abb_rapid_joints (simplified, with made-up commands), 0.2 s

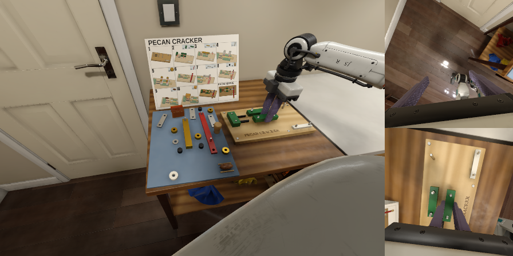R joints 118 88 -116 98 -89 91 -61, 379 -521 48, 0 0 -100, -94 33 0, 25. L joints 146 73 -123 117 113 -102 62, 347 349 190, 0 0 -100, 33 -94 0, 128. Torso joints 318. Base. Head -29 46. Camera 140 -40 439, 61 -34 -72, -49 -87 0
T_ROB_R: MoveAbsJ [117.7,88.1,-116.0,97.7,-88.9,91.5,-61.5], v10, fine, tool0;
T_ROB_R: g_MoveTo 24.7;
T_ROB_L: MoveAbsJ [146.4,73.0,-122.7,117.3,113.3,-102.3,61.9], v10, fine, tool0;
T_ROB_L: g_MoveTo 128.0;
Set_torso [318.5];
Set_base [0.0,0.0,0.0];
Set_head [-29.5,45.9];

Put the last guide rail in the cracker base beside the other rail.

T_ROB_R: MoveAbsJ [116.8,88.2,-116.4,97.8,-89.2,90.1,-61.4], v50, fine, tool0;
T_ROB_R: g_MoveTo 10.7;
T_ROB_L: MoveAbsJ [146.4,73.1,-122.7,117.4,113.2,-102.3,61.9], v10, fine, tool0;
